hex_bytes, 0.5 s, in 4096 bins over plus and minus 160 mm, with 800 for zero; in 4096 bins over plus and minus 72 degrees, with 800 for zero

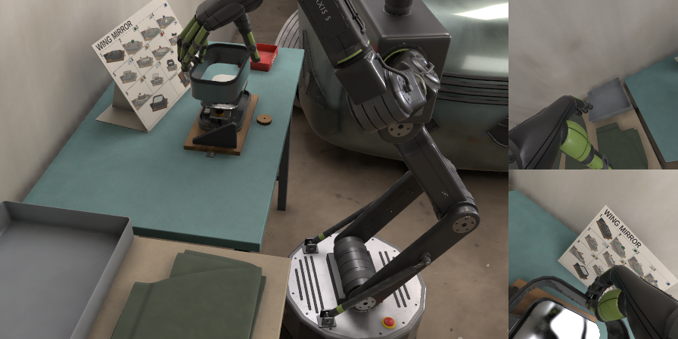R -159 764 1443, 11 99 -1, -96 11 25, 0, tips 15 41 124, 24 52 125, 6 53 124, -10 42 56, -22 42 51. L -53 438 835, 0 100 0, 100 0 9, 96, tips 15 12 123, 21 -106 124, 4 -106 125, -13 -107 122, -28 -104 102. Base. Camera 1791, 1 63 77, 100 -1 0

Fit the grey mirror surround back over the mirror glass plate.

7488529058057F27CFFFF800800800800800800800800800800800800800800800800800800800800800000800800800800800800800800800800800800800800800800800800
